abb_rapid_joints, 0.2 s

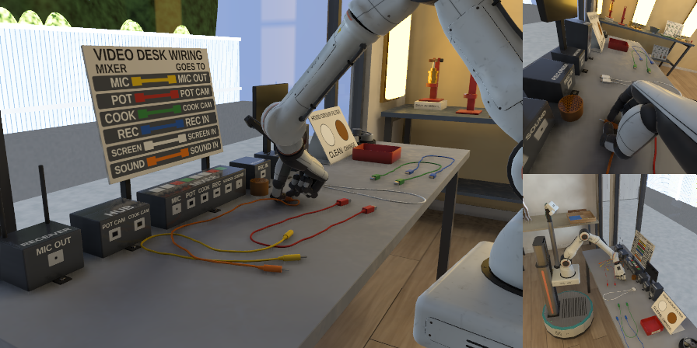R joints 0 30 107 131 -52 -17, 683 -144 2, 37 -3 -93, -8 -100 0, 0, tips 27 52 155, 26 77 157, 10 64 89, -15 62 79, -32 60 72. Torso joints 394. Base. Camera -47 769 372, 65 -72 -25, -74 -67 0
MoveAbsJ [0.2,30.0,107.0,131.2,-52.1,-17.3], vmax, fine, tool0;
g_MoveTo 0.0;
Set_thumb [26.5,52.0,155.0];
Set_index [26.0,77.2,157.5];
Set_middle [9.5,64.3,88.7];
Set_ring [-14.9,61.6,78.6];
Set_little [-31.8,60.1,71.6];
Set_torso [394.0];
Set_base [0.0,0.0,0.0];

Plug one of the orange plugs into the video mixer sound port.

MoveAbsJ [0.2,30.0,107.0,131.1,-52.1,-17.1], vmax, fine, tool0;
Set_thumb [26.5,51.0,155.0];
Set_index [26.0,78.2,157.5];
Set_middle [9.5,64.3,88.8];
Set_ring [-15.2,61.9,77.7];
Set_little [-31.0,60.1,72.1];
